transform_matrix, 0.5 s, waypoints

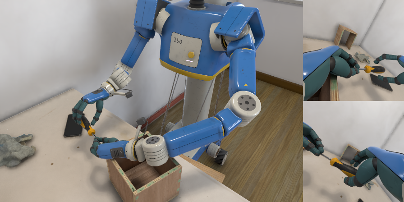R 633 -114 862, 60 8 -80, 78 -27 56, 45, tips 15 17 124, 23 77 125, 6 77 125. L 669 1 859, -28 -88 -38, -95 31 -2, 0, tips 16 -42 124, 23 -52 125, 6 -54 125. Base. Camera 1004 483 1443, -64 -49 -59, -61 79 0
right matrix: 0.168 0.783 0.599 0.633 0.959 -0.269 0.083 -0.114 0.226 0.561 -0.796 0.862; gripper: 0.045; thumb: 0.015 0.017 0.124; index: 0.023 0.077 0.125; middle: 0.006 0.077 0.125
left matrix: -0.135 -0.950 -0.283 0.669 -0.358 0.313 -0.880 0.001 0.924 -0.018 -0.383 0.859; gripper: 0.000; thumb: 0.016 -0.042 0.124; index: 0.023 -0.052 0.125; middle: 0.006 -0.054 0.125
base: 0.000 0.000 0.000

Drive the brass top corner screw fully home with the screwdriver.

right matrix: 0.081 0.404 0.911 0.632 0.989 -0.144 -0.025 -0.115 0.121 0.903 -0.411 0.858; gripper: 0.032; thumb: 0.015 0.023 0.124; index: 0.024 0.069 0.125; middle: 0.006 0.070 0.125
left matrix: -0.110 -0.950 -0.291 0.669 -0.327 0.311 -0.893 0.000 0.939 -0.003 -0.345 0.852; thumb: 0.016 -0.046 0.122; middle: 0.006 -0.052 0.124
